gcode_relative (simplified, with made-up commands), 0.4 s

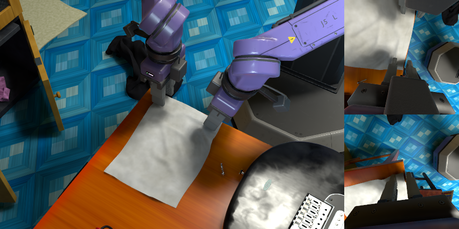R 610 -197 733, 2 0 -100, -100 0 -2, 25. L 610 -70 736, 2 -26 -97, -100 -2 -2, 24. Camera 1127 122 1480, -52 -30 -80, -52 86 2

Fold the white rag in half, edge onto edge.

T1 G91 G1 X1.7 Y0.0 Z-0.1 A-0.1 B-0.3 C0.0 S25.0
T2 G91 G1 X1.5 Y-0.3 Z0.1 A0.0 B-0.2 C0.0 S24.5
